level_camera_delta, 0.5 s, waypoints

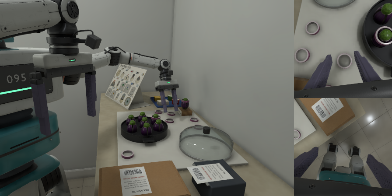R -191 197 466, 0 100 0, -52 0 -85, 128. L 142 369 1039, 17 91 -39, -91 0 -41, 59. Base. Camera 455, 1 28 96, 100 -2 0

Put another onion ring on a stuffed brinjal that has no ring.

R500500500 L500549501500500500497 B500500500
